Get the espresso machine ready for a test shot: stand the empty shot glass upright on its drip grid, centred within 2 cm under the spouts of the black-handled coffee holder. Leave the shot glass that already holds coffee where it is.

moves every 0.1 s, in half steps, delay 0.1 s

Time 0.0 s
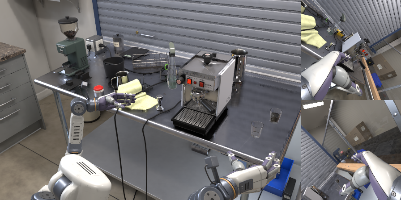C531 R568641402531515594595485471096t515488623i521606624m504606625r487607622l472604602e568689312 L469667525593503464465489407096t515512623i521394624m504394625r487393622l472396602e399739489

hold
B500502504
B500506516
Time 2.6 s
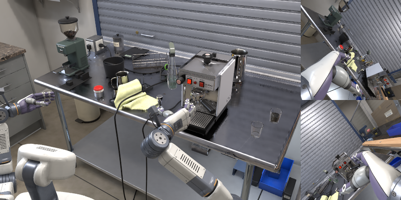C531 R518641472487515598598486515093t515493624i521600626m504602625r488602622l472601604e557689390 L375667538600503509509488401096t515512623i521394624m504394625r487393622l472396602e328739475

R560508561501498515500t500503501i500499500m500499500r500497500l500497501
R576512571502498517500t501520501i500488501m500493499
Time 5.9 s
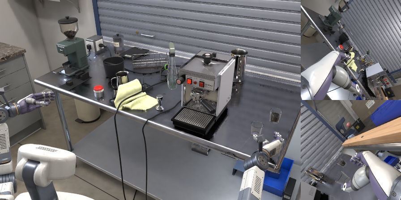C531 R622704502501515599600500499075t515501625i521592626m504591625r488592622l474589609e558704383 L375667538600503509509488401096t515512623i521394624m504394625r487393622l472396602e328739475

R503520568500502500500t500516500i500492500m500496499
R503518566t500506500i500498500m500498500l499504499
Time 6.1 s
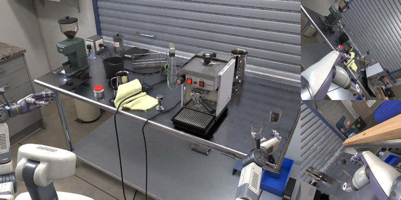C531 R622705508501515599600500499074t515503625i521592626m504591625r488592622l474589609e558705387 L375667538600503509509488401096t515512623i521394624m504394625r487393622l472396602e328739475

R502516560t500497500i500500499m500501500
R501516556i500504500m500502501
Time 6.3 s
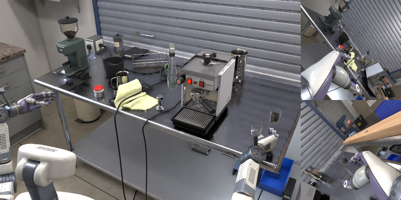C531 R622707515502515599600500498065t515509625i521589626m504589625r488592622l473591609e557706397 L375667538600503509509488401096t515512623i521394624m504394625r487393622l472396602e328739475

R501514549i500502500
R502512544
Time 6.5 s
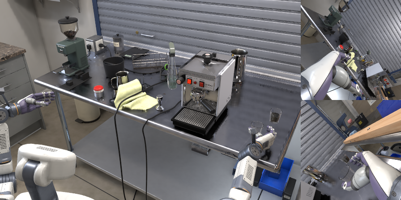C531 R622709521502515599600500498073t515503625i521591626m504591626r488592622l473592608e557707402 L375667538600503509509488401096t515512623i521394624m504394625r487393622l472396602e328739475

R502508537
R501506531
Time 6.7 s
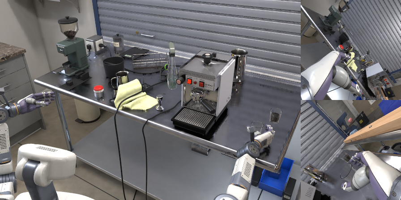C531 R623710524502515599600500498073t515503625i521591626m504591626r488592622l473592608e556708405 L375667538600503509509488401096t515512623i521394624m504394625r487393622l472396602e328739475

R500504518
hold
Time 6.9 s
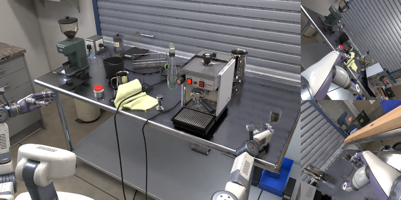C531 R623710527502515599600500498073t515503625i521591626m504591626r488592622l473592608e555708410 L375667538600503509509488401096t515512623i521394624m504394625r487393622l472396602e328739475

hold
R500500500
hold
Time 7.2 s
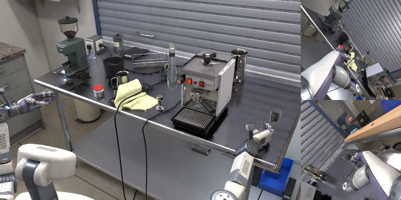C531 R623710527502515599600500498073t515503625i521591626m504591626r488592622l473592608e555708410 L375667538600503509509488401096t515512623i521394624m504394625r487393622l472396602e328739475

Rt500503500i500496500m500495500r500495500l500495501
hold
Ri500496500r500495500l500495501
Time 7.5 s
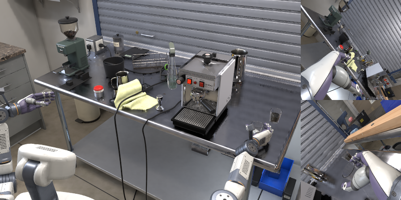C531 R623710527502515599600500498070t515504625i521589626m504589626r488589622l473589609e555708410 L375667538600503509509488401096t515512623i521394624m504394625r487393622l472396602e328739475

Rt500503500i500496500m500495500r500495500l499499499
Rt500503500i500496500m500495500r500495500l499501499
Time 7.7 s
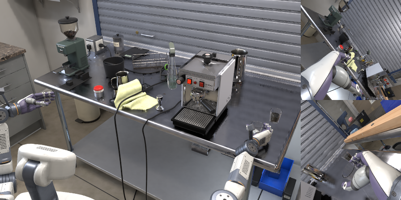C531 R623710527502515599600500498066t515505625i521587626m504586626r488586622l474584611e555708410 L375667538600503509509488401096t515512623i521394624m504394625r487393622l472396602e328739475

Rt500503500i500496500m500495500r500495500l499503498
Rt500503500i500495500m500494500r500495500l499503498
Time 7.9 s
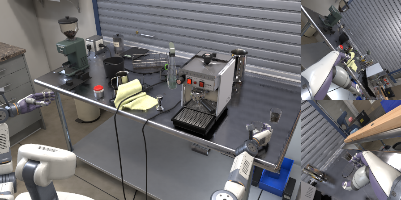C531 R623710527502515599600500498061t515507625i521584626m504582626r488583622l473582611e555708410 L375667538600503509509488401096t515512623i521394624m504394625r487393622l472396602e328739475

Rt500503500i500495500m500494500r500495500l499504498
Rt500504500i500495500m500494500r500495500l499508498
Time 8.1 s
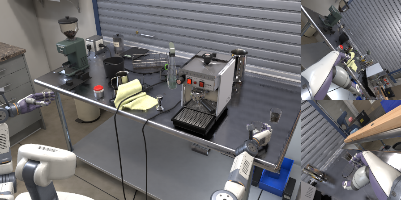C531 R623710527502515599600500498057t515509625i521581626m504579626r488580622l473582611e555708410 L375667538600503509509488401096t515512623i521394624m504394625r487393622l472396602e328739475

Rt500504500i500495500m500494500r500495500
Rt500504500i500495500m500494500r500495500
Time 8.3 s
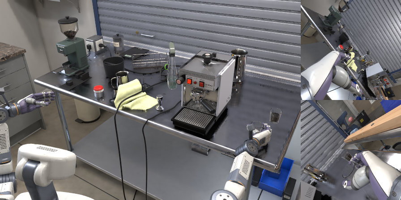C531 R623710527502515599600500498053t515510625i521579626m504577626r488578622l473584611e555708410 L375667538600503509509488401096t515512623i521394624m504394625r487393622l472396602e328739475

Rt500504500i500495500m500494500r500495500
Rt500499500i500494500m500499499r500495500
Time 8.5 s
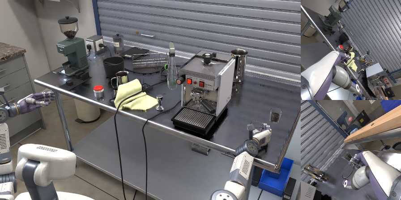C531 R623710527502515599600500498048t515512625i521575626m504573626r488574622l472590609e555708410 L375667538600503509509488401096t515512623i521394624m504394625r487393622l472396602e328739475

Rt500501500i500499500m500498499r500494500
Rt500507499i500498499m500497498
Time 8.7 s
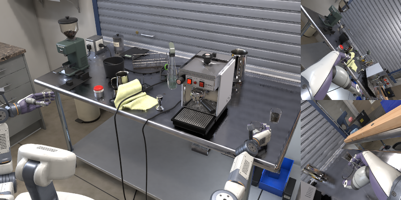C531 R623710527502515599600500498047t515511625i521574626m504572626r488572622l472590609e555708410 L375667538600503509509488401096t515512623i521394624m504394625r487393622l472396602e328739475

Rt501514498i500497499m500496499r500499500
Rt501518498i500494499m500495499r500498499
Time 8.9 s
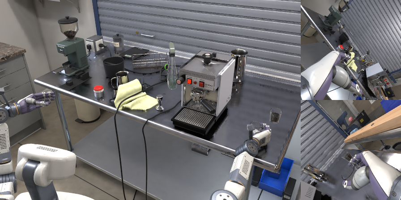C531 R623710527502515599600500498047t515511625i521573626m504572625r488570622l472590609e555708410 L375667538600503509509488401096t515512623i521394624m504394625r487393622l472396602e328739475

Rt500516498r500497499
R500492498i500491499m500493499
